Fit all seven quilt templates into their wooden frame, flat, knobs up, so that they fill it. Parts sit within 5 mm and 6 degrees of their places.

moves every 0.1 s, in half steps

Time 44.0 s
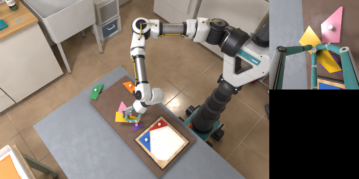C559 R486784374448585494584553510011t500489698i511506699m490506699e509684456

R553496489499452498500
R553498489499454498500
R553498489499454498500
R550498487499454498500
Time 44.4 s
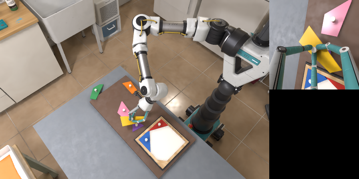C559 R495784371452586480579552533011t500489698i511506699m490506699e509684462

R550496487500452500500e506494534
R550496487500452500500e505490532
R550496487500454500500
R550496487501454498500
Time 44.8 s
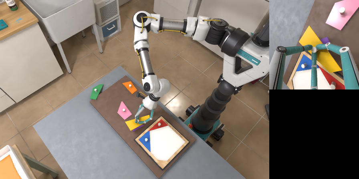C559 R504784367460586467566552554011t500489698i511506699m490506699e510682467

R550498487501454498500
R550498485499452498500
R550498485500452500500
R548498486500452500500e504492520
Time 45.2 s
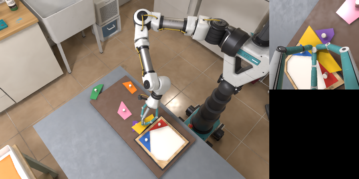C559 R513784364471586458548551571011t500489698i511506699m490506699e511682471

R550498485500454500500e502490514
R549496483499454498500e504490507
R549496483501454498500
R547496484502452499500
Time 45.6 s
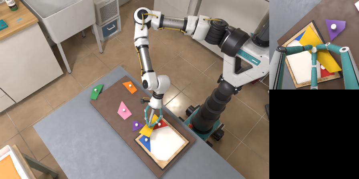C559 R522784361485587452527550582011t500489698i511506699m490506699e511680471

R547498484502452499500
R547498484500454500500
R549498483500454500500
R549498483500454500500
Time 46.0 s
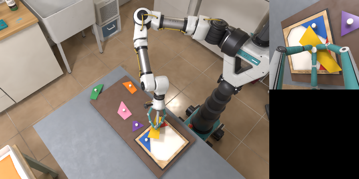C559 R531784358498587451502549587011t500489698i511506699m490506699e511679470

R549496482500452500500
R549498482500452500500e499516488
R551498481500452500500t500508498i486495495e497522490
R549498482500454500500e497524484
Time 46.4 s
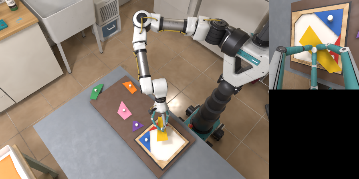C559 R540784355512587453478549584011t500489698i510507699m490506699e510680466

R551498481500452500500e496516478
R551498481500452500500e496514472
R551498481502452499500e496516466
R551504481500454500500e498524463
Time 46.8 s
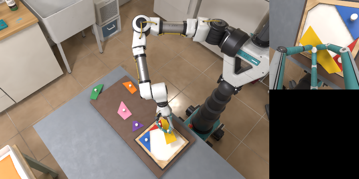C559 R549784352525588459454548575011t500489698i510507699m490506699e509683460

R550512479500454500500
R547530482500456500500
R543542483500460500500
R530544489500472500500i487493495m515494495
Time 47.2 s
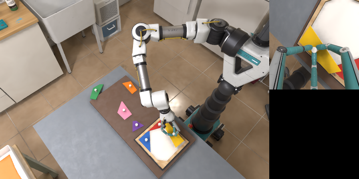C559 R557790349535588467437548561011t500489698i510507699m490506699e509688451

R519536494
R510520499
hold
hold
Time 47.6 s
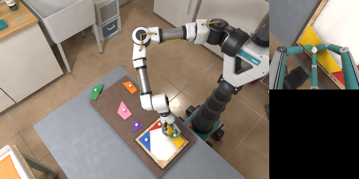C559 R558794349536588469434548558011t500489698i511507699m490507699e509692449

R502498499
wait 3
R504502499
R504506499500498500500
R502510499
R502510499
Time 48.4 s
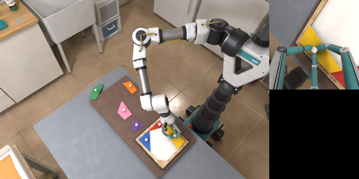C559 R558795349537588469434548558011t500489698i511507699m490507699e509692448

R507508502
R511506503
R511504503
R509504502t500505498i490495496m511495496
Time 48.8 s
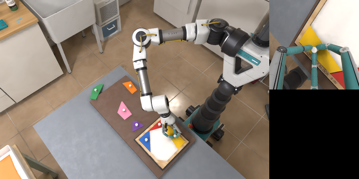C559 R559796349537588469434548558011t500489698i511507699m490507699e509693448

Rt500502500i496498499m504498499
R504498501t500499500i501500500m499500500
Rt500499500i501501500m499501500
Rt500498500i501501500m498501500
Rt500498500i501501500m498501500
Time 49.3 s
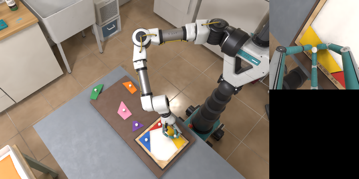C559 R560797349537588469434548558016t500487699i513508699m488508699e509693448

Rt500494500i505503500m495503500
Rt500494500m495503500
Rm496502500
R502490501t500498500i501500500
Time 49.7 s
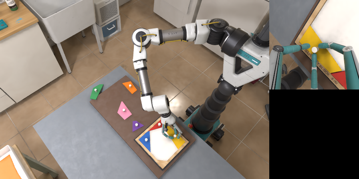C559 R560796349537588469434548558027t500481699i517510699m483510699e509693448

R499474504501504502500
R493454512500510500500
R480438533500524500500
R469436551500536500500t500499501e502454591
